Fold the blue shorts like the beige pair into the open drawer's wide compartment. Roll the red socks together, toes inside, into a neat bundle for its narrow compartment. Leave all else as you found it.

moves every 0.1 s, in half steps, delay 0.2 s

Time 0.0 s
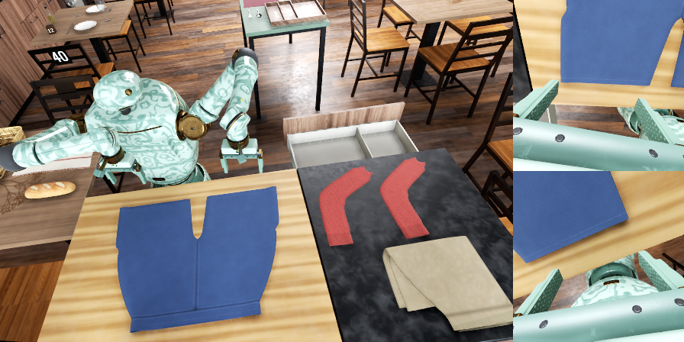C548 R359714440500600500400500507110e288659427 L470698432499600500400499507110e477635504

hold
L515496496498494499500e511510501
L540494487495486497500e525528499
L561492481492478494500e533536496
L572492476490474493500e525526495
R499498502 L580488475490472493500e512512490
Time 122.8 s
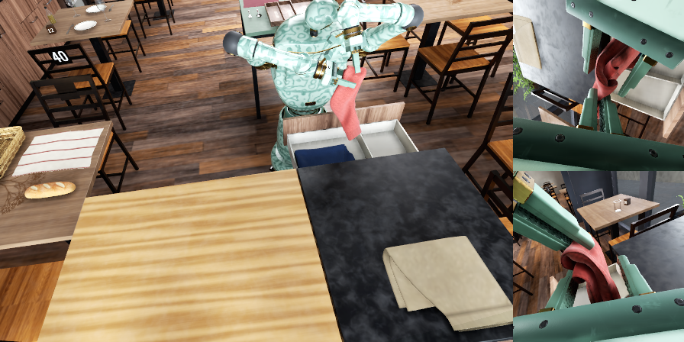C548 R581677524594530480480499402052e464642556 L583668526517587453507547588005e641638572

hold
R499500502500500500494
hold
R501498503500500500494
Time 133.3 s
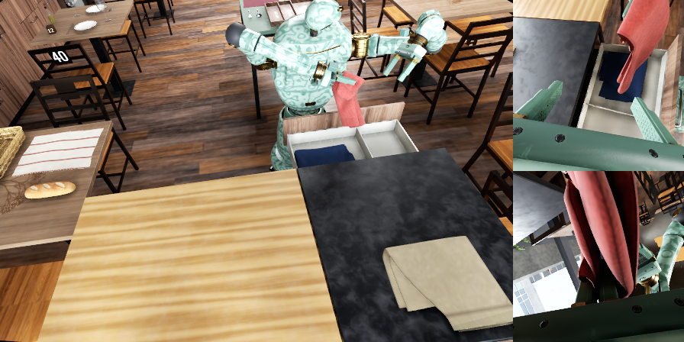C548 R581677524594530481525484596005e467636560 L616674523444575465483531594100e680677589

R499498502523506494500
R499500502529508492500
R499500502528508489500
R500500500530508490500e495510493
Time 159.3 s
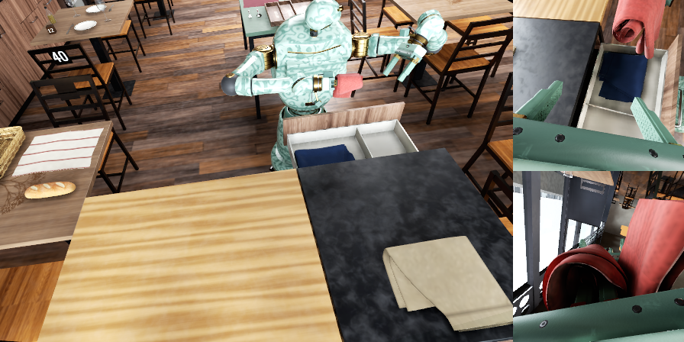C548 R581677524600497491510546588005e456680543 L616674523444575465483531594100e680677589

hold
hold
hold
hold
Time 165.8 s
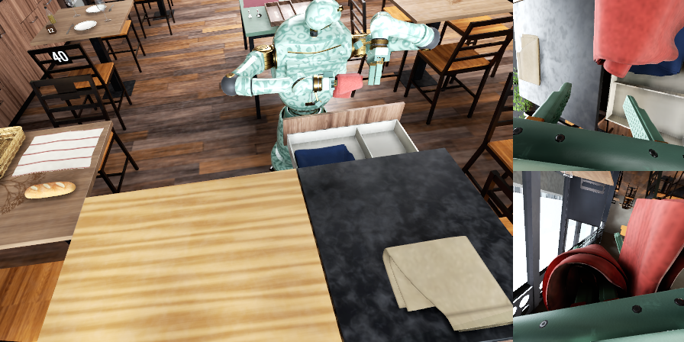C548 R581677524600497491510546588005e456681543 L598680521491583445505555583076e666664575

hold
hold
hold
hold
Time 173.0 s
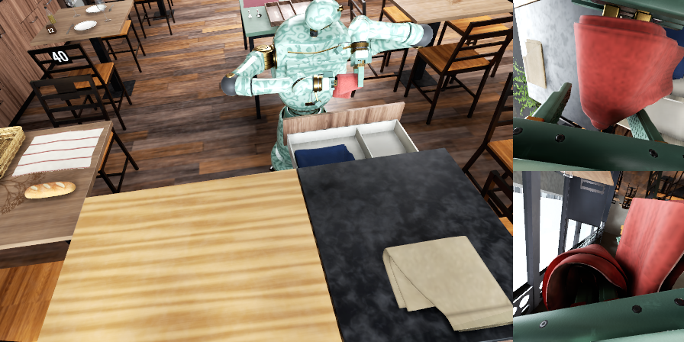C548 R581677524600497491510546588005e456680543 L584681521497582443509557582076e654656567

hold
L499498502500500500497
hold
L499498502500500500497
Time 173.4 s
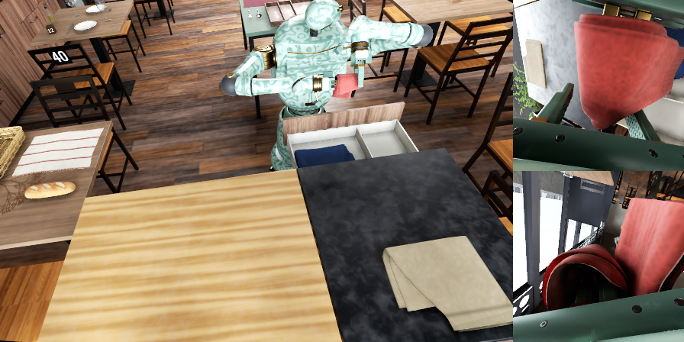C548 R581677524600497491510546588005e456680543 L584681521497582443509557582070e654656567

hold
L499500502500500500497
hold
L499498502498500499497
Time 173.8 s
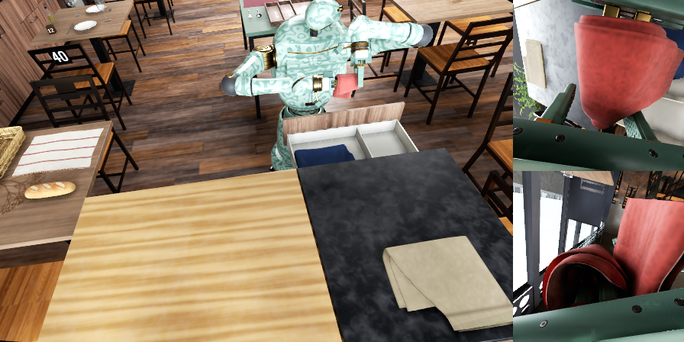C548 R581677524600497491510546588005e456680543 L584681521497582443509557582064e654656567

hold
L502498501500500500497
hold
L499500502500500500497
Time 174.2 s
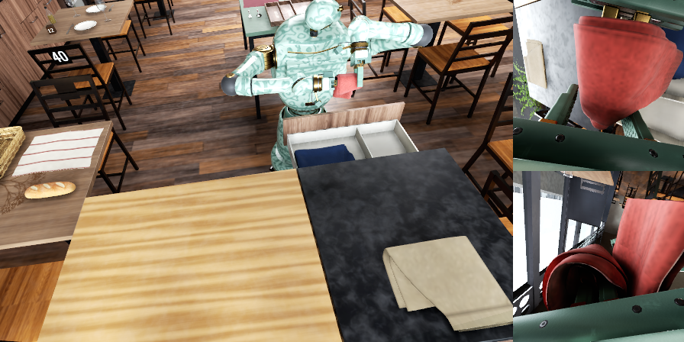C548 R581677524600497491510546588005e456680543 L584681521498582443509557581058e654656567

L499500502
L499498502500500500497
hold
L499498502500500500497
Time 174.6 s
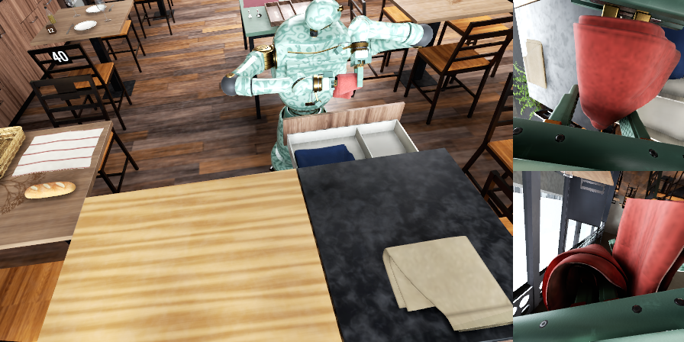C548 R581677524600497491510546588005e456680543 L584681521498582443509557582052e654656567

hold
L502498501500500500497
hold
L499500502500500500497
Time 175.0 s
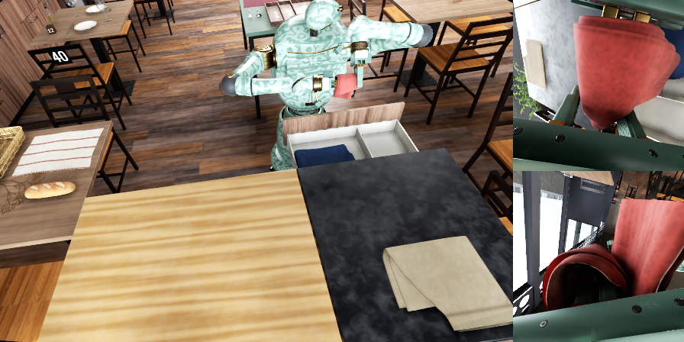C548 R581677524600497491510546588005e456680543 L584681521498582443509557582046e654656567

L499500502
L499498502500500500497
hold
L500498500500500500497
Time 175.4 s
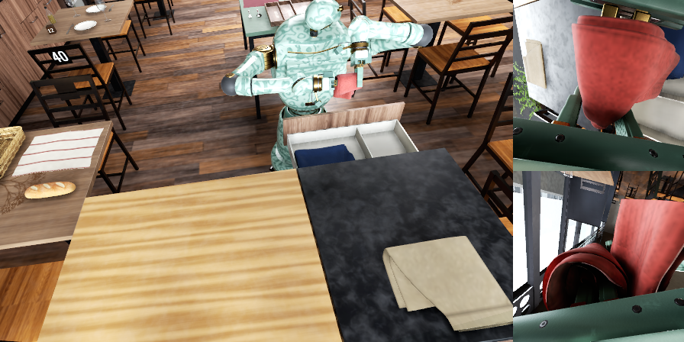C548 R581677524600497491510546588005e456680543 L584681521498582443509557582040e654656567

hold
L500498500500500500497
hold
hold
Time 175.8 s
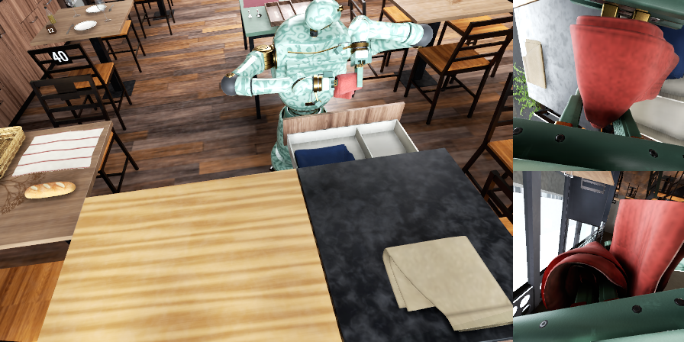C548 R581677524599497490510546588005e456680543 L584681521498582443509557582035e654656567

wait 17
R500500504500498500510
R500500504500498500506
R501500503
L497498501499500502497
hold
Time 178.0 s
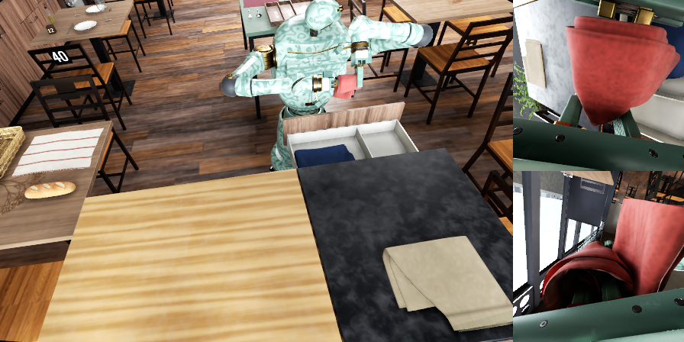C548 R581677524600497491510546588009e456682543 L584681521498582443509557582035e654656567

L496500503500500500497
hold
R501498503 L496498503500500500497
R496498503
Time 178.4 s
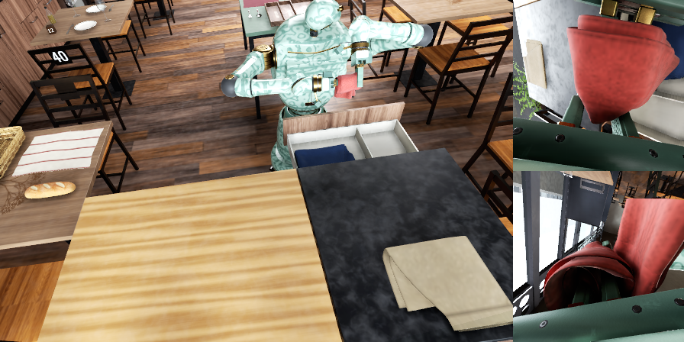C548 R580677524600497491509546589009e456682543 L585681521497582443509557582032e654656567

R494498504 L496500503500500500497
R492498503
R490498502 L499500502500500500497
R486498502
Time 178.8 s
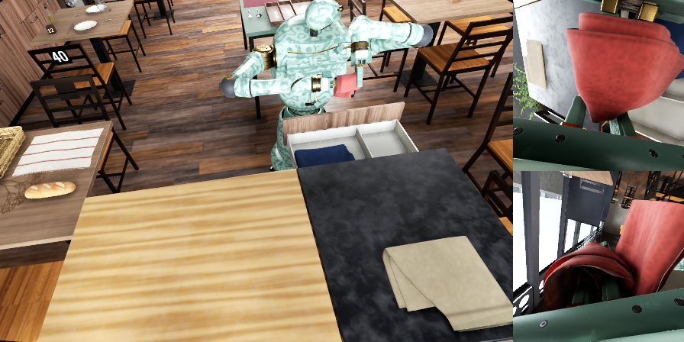C548 R579677524600497491509546589010e455683543 L584681521497582443509557582028e654656567

R486500502 L501498503500500500497
R487500503
L500498500500500500497
hold
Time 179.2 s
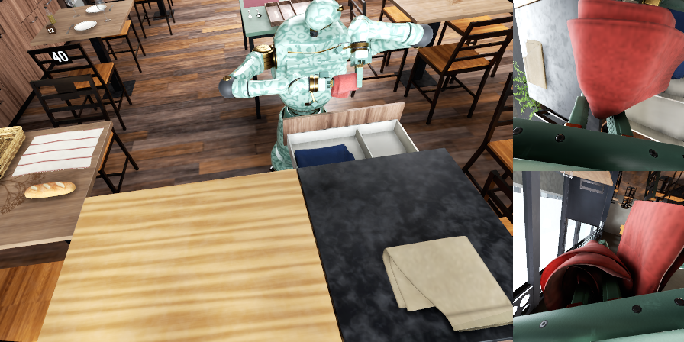C548 R577677525600497491509546589011e452685544 L584681521497582443509557582022e654656567

L499500502500500500497
hold
L501498503500500500497
hold
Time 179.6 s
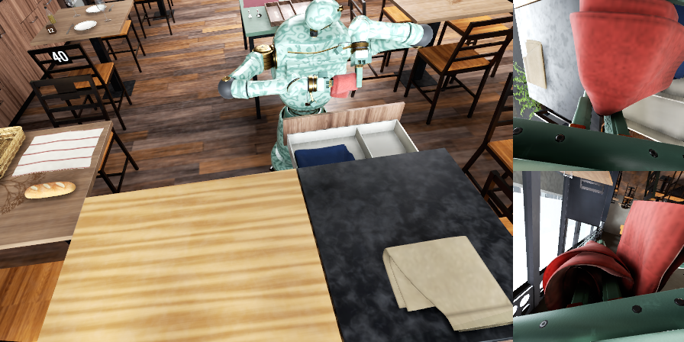C548 R576677525600497491509546588011e452685544 L584681521497582443509557582017e654656567

L500498500500500500497
hold
L499500502500500500497
hold
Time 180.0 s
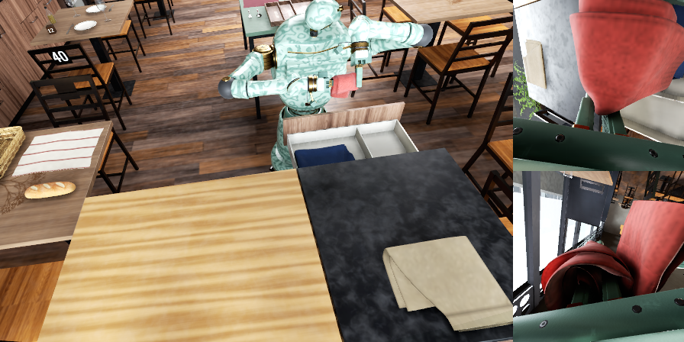C548 R576677525600497491509546588011e452685544 L584681521497582443509557582011e654656567

hold
hold
hold
hold
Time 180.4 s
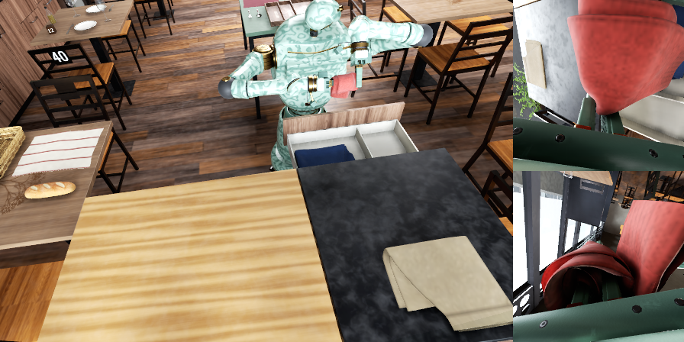C548 R576677525600497491509546588010e452685544 L584681521497582443509557582009e654656567

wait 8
R496498503
R495498502
R492498503
R490498502
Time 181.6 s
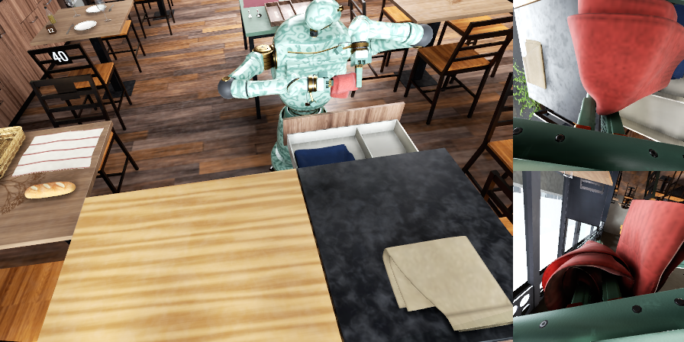C548 R576677525600497491509546588010e452685545 L584681521497582443509557582009e654656567

R489498504
R489500504
R489500504 L502498501
R490498502
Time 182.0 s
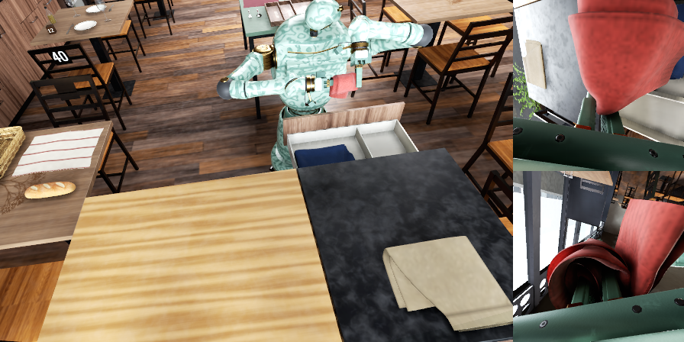C548 R574677525600497491509546588011e450687545 L584681521497582443509557582009e654656567

hold
hold
hold
hold
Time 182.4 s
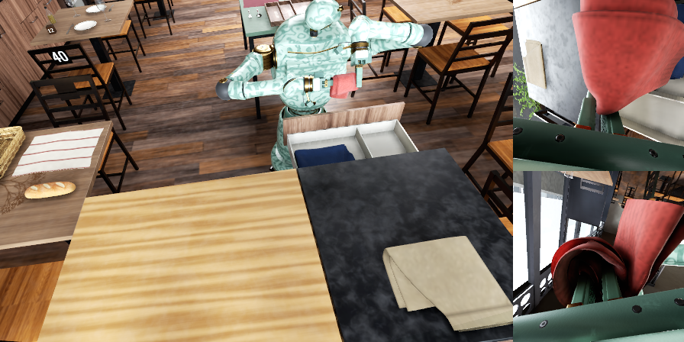C548 R572677525600497491509546588011e449688546 L584681521497582443509557582009e654656567

hold
hold
hold
hold
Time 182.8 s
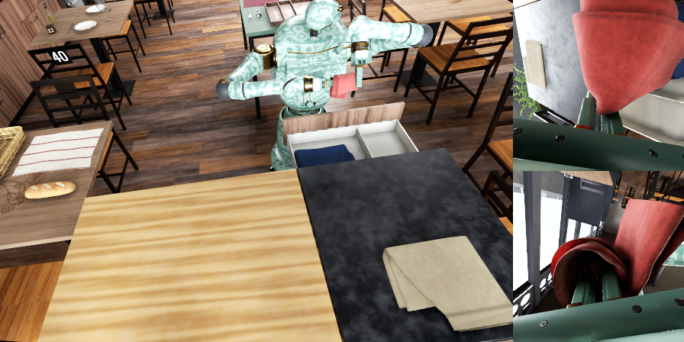C548 R572677525600497491509546588011e449688546 L584681521497582443509557582009e654656567

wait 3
R496500503
R492500503
R490498502
R490498502
R490498502
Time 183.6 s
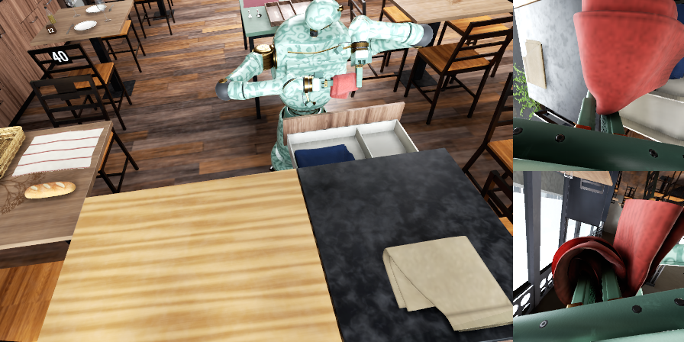C548 R572677525600497491509546588011e448689547 L584681521497582443509557582009e654656567

R489500504
R489500504
R492498503
R495498502
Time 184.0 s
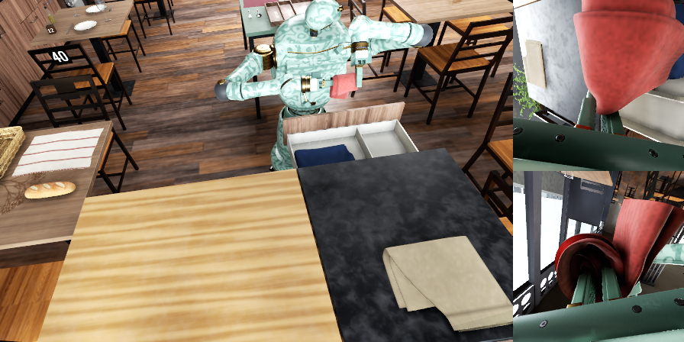C548 R569677525600497491509546588011e446690548 L584681521497582443509557582009e654656567

hold
hold
hold
hold
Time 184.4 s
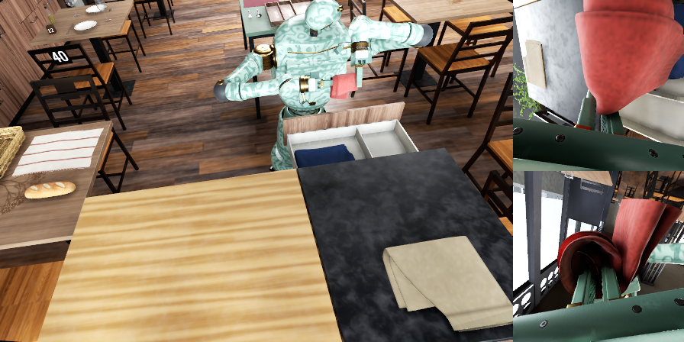C548 R568677525600497491509546588011e445691549 L584681521497582443509557582009e654656567

R500498500500500500497
hold
R501500503500500500497
hold
R499498502
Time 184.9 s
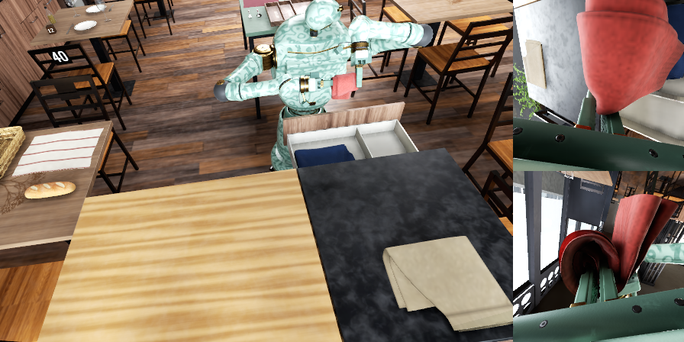C548 R568677525600497491509546588006e445691548 L584681521497582443509557582009e654656567

hold
hold
R499498502500500500505
hold
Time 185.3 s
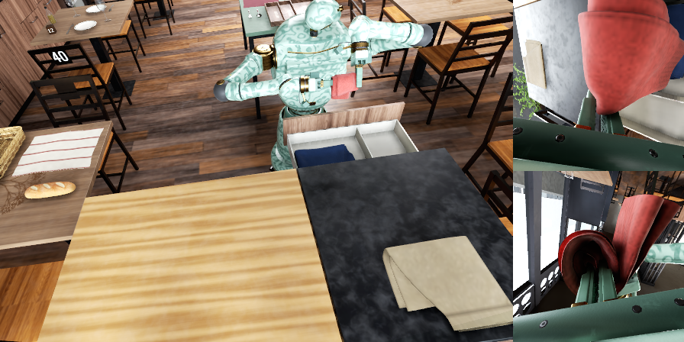C548 R568677525600497491509546588004e445691548 L584681521497582443509557582009e654656567

R501500503
hold
hold
hold
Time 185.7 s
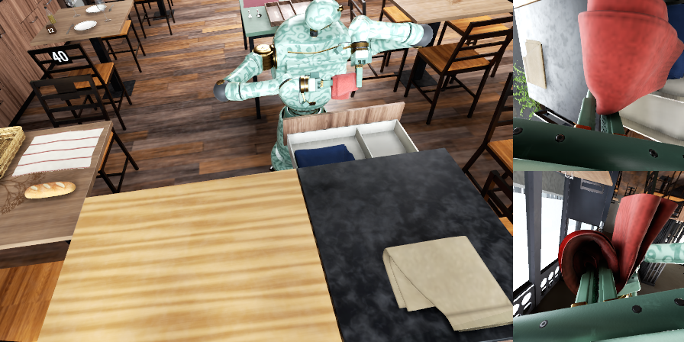C548 R568677525600497491509546589004e445691549 L584681521497582443509557582009e654656567

hold
hold
hold
hold
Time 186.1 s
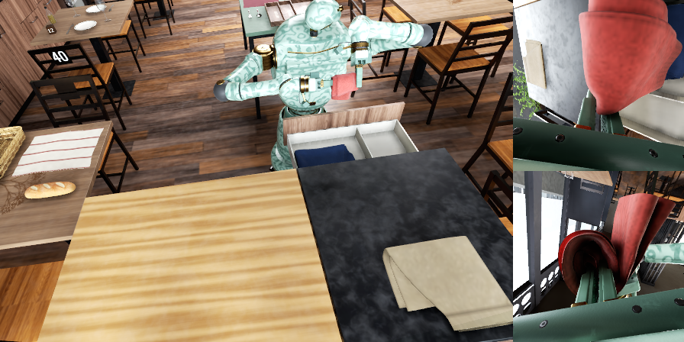C548 R568677525600497491509546589004e445691548 L584681521497582443509557582009e654656567

hold
hold
hold
hold
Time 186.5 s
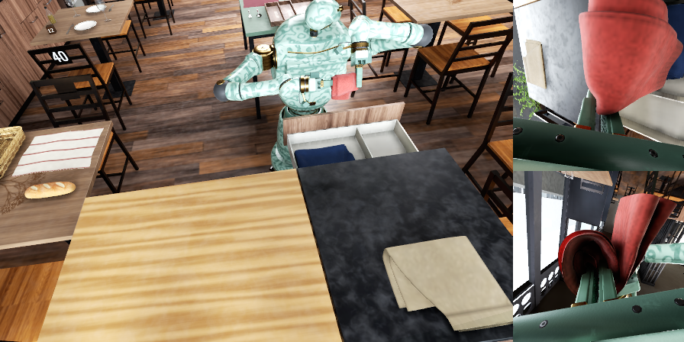C548 R568677525600497491509546589004e445691548 L584681521497582443509557582009e654656567

hold
hold
hold
hold
hold
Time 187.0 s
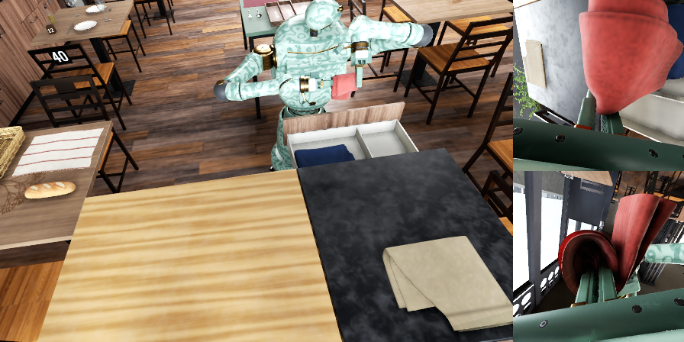C548 R568677525600497491509546589004e445691548 L584681521497582443509557582009e654656567

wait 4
L499498502500500500540
L499498502500500500540
L499500502498500499540
L499500502498500499540
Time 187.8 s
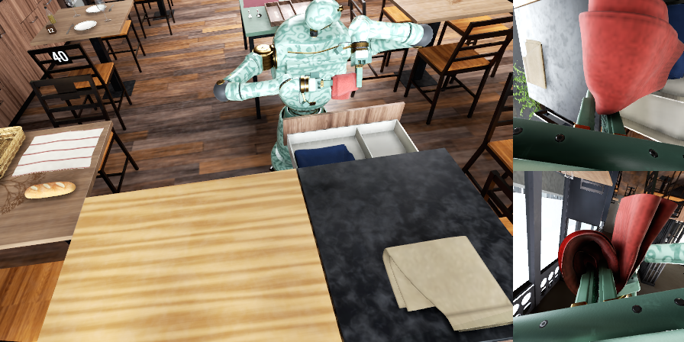C548 R568677525600497491509546589004e445691548 L584681521497582443509557582010e654656567

L501498503500500500540
L502498501500500500522
hold
hold
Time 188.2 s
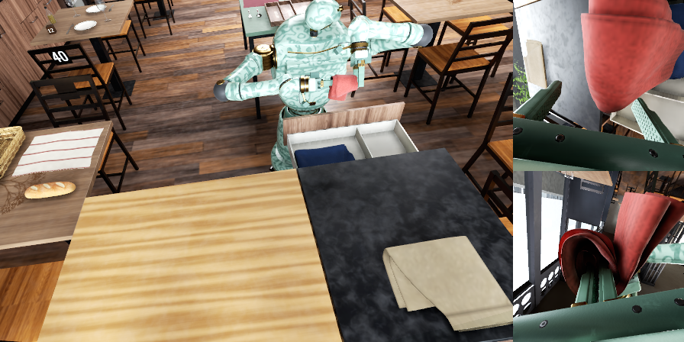C548 R568677525600497491509546589004e445691548 L584681521498582443510557582103e654656567

L499498502
hold
L500498504502500501500
L501496512504500500500
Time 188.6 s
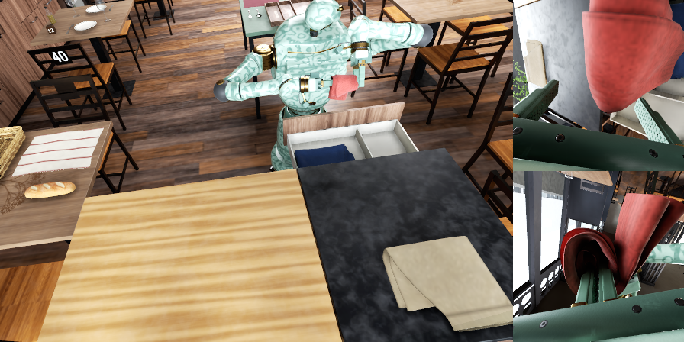C548 R568677525600497491509546589004e445691548 L584681521498582443510557581110e654656567

L501494516504500500500
R499498502 L501494516504500500500
L501494512504500500500
L502496505
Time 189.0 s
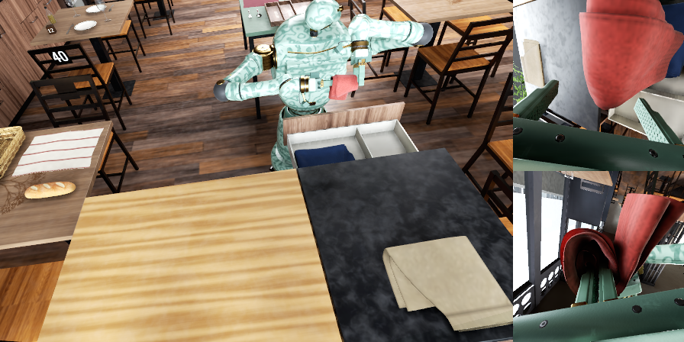C548 R568677525600497491509546589004e445691548 L584681523497583445509555583110e654655568

hold
hold
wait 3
L485498504
L470500507
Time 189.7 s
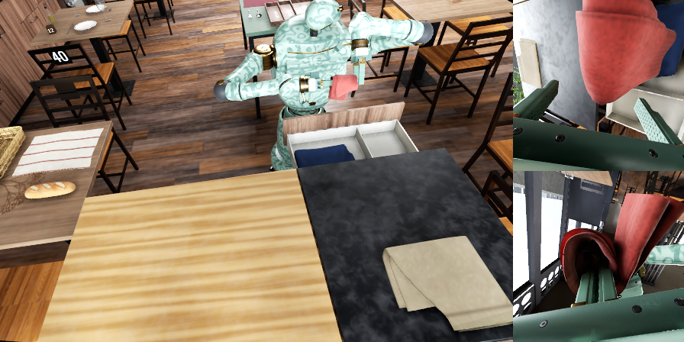C548 R568677525600497491509546589004e445691549 L585680524498584446509554584110e654654569

L463500506501500498500
L469500504
L479500503
L487502498497500501500
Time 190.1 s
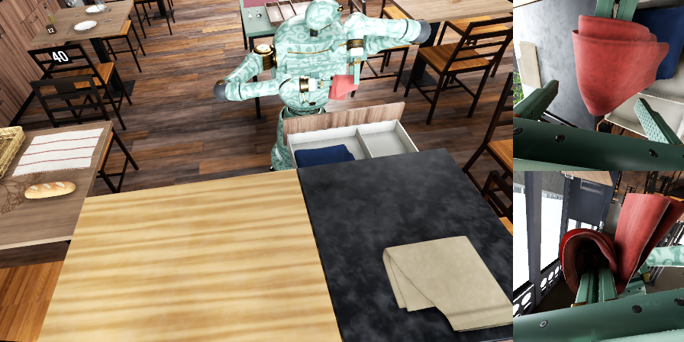C548 R568677525600497491509546589004e445691549 L580680525498584446510553584110e650652567

L492510489493500501500
L496514482492500503500
L499510488495500502500
hold
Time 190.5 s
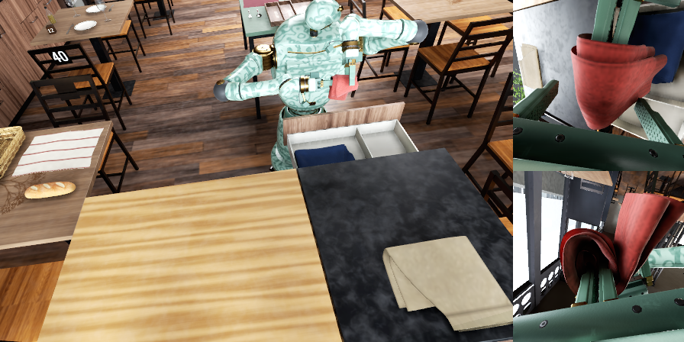C548 R568677525600497491509546589004e445691549 L576681524498583445510555583110e647652565

hold
hold
hold
hold
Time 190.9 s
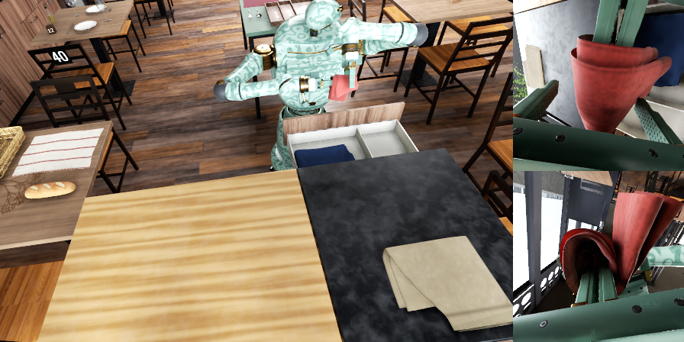C548 R568677525600497491509546588004e445691549 L576683522497582443509557582110e647653564

hold
hold
hold
hold
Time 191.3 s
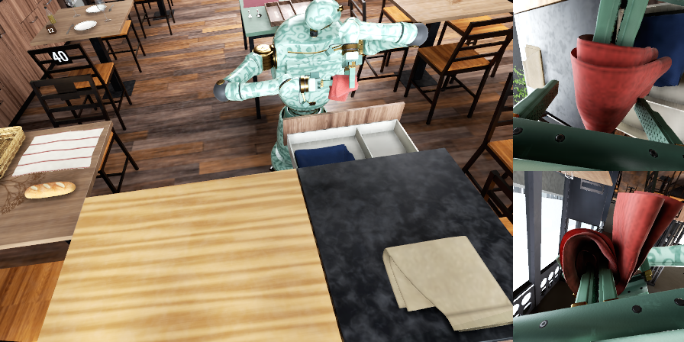C548 R568677525600497491509546589004e445691549 L576683522497582443509557582110e647653564

hold
L499498502500500500495
hold
L500498500500500500495
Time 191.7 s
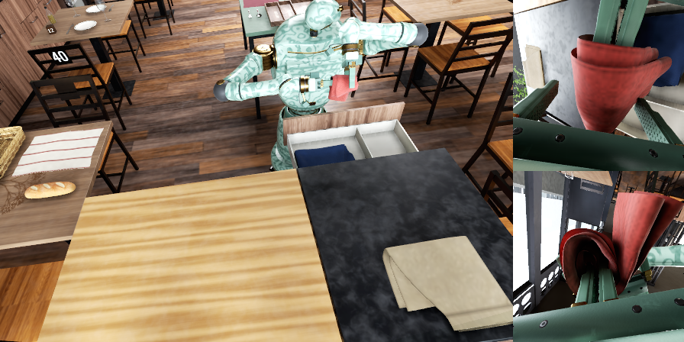C548 R568677525600497491509546589004e445691549 L576683522497582443509557582110e647653564

hold
L501500503500500500495
hold
L499498502500500500495
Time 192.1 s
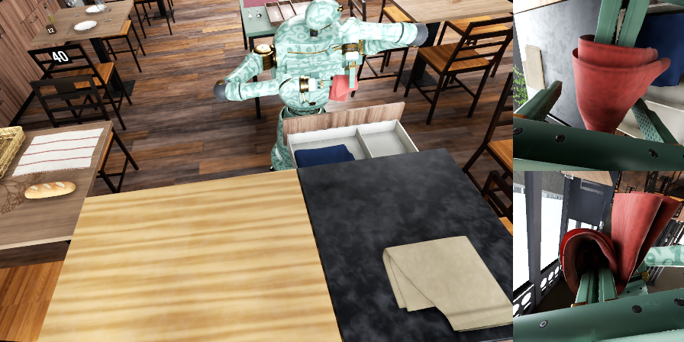C548 R568677525600497491509546589004e445691549 L576683522497582443509557582101e647653564

hold
L499498502498500499495
hold
L502500501500500500495
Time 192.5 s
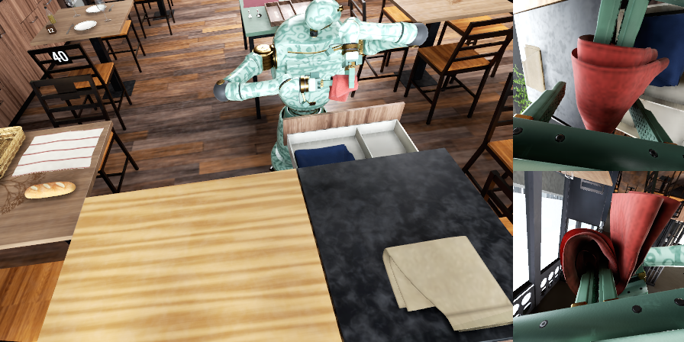C548 R568677525600497491509546589004e445691549 L576683522497582443509557582091e647653564

hold
L499498502500500500495
L499498502
L499498502500500500495
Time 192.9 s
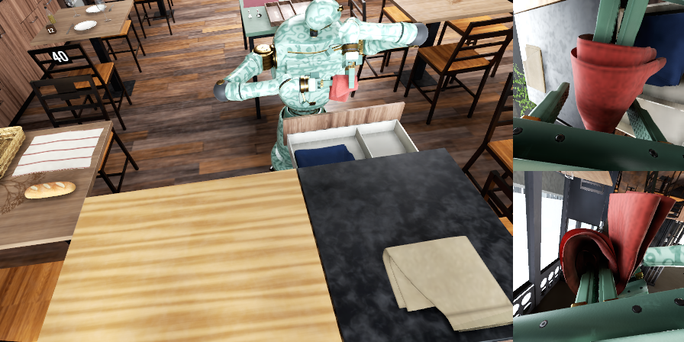C548 R568677525600497491509546589004e445691549 L576683522498582443509557582081e647653564

hold
L499500502500500500495
hold
L502498501500500500495
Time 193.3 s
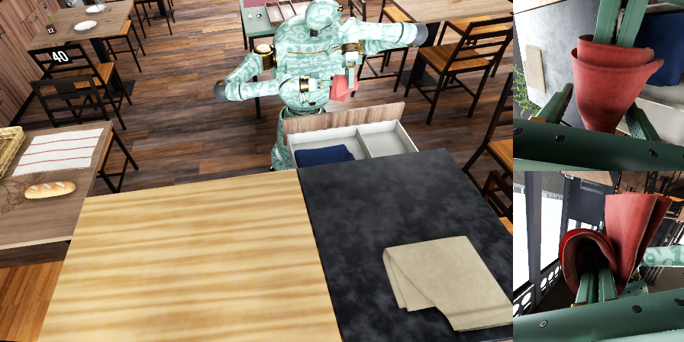C548 R568677525600497491509546589004e445691549 L576683522498582443509557582071e647653564

L502498501
L499498502500500500495
hold
L499498502500500500495
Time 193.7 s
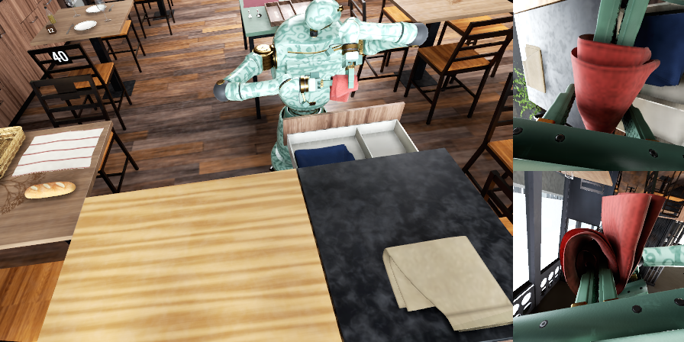C548 R568677525600497491509546589004e445691549 L576683522498582443509557582061e647653564

hold
L502500501500500500495
hold
L499498502500500500495
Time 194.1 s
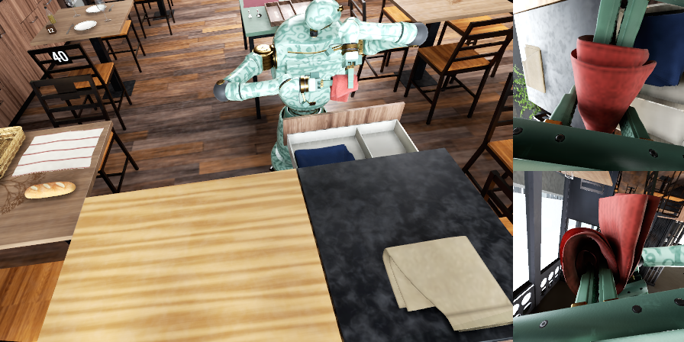C548 R568677525600497491509546589004e445691549 L576683522498582443509557582051e647653564

L499498502
L499498502500500500495
hold
L501498503498500499495
